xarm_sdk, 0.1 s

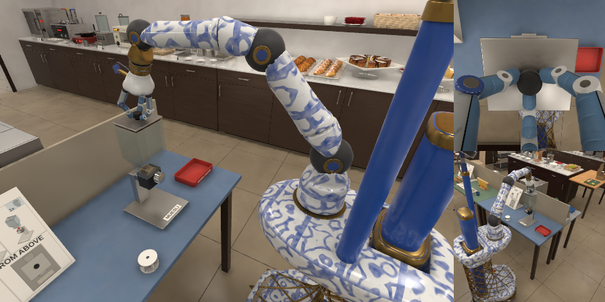R 633 200 428, 30 3 -95, -36 -92 -15, 25, tips 0 -21 147, 18 11 147, -17 10 146. Base. Camera -39 641 761, 49 -69 -54, -81 -58 0
arm.set_servo_cartesian([633.0, 200.2, 427.9, -171.2, -15.5, -23.9])
arm.set_gripper_position(152)
arm.move_thumb(0.0, -20.9, 146.5)
arm.move_index(18.4, 10.7, 146.5)
arm.move_middle(-17.3, 9.9, 145.8)
base.move(0.0, 0.0, 0.0)

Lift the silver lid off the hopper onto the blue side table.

arm.set_servo_cartesian([632.9, 200.3, 441.4, -171.2, -15.5, -23.8])
arm.set_gripper_position(64)
arm.move_thumb(0.0, -15.3, 144.3)
arm.move_index(10.9, 5.8, 143.5)
arm.move_middle(-10.5, 6.3, 143.0)
